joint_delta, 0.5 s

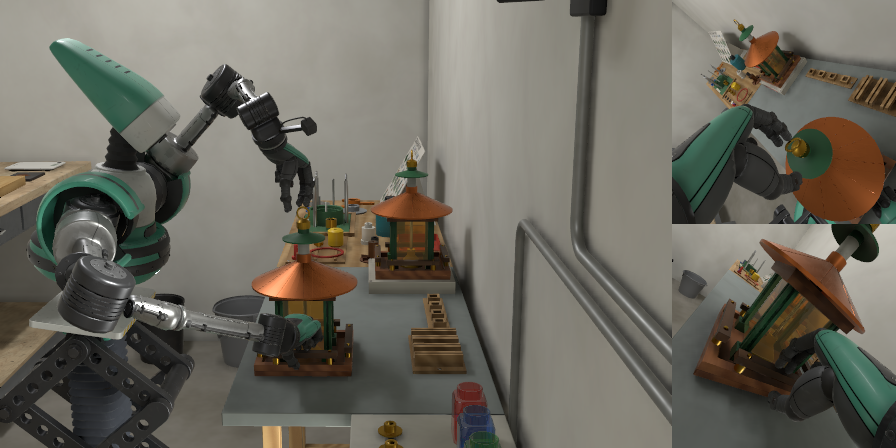R joints 80 74 -100 113 158 -30 -98, 426 -127 53, 13 49 -86, 22 83 51, 30, tips 15 24 124, 24 69 125, 6 70 125, -10 40 66, -21 39 60. L joints 147 0 -106 85 115 -111 135, 418 -31 347, 0 -1 -100, -44 -90 1, 42, tips 15 -18 125, 24 -75 126, 7 -75 126, -10 -40 66, -22 -39 59. Torso joints 225. Base. Camera 573 -1692 700, -4 97 -23, 100 4 -1

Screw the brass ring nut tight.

R503498496499494501507499t500500500m500498501r500500500l500501499 L525419456392609450598501t500500500i500501500m500500500r500500500l500500499 T499 B500500500
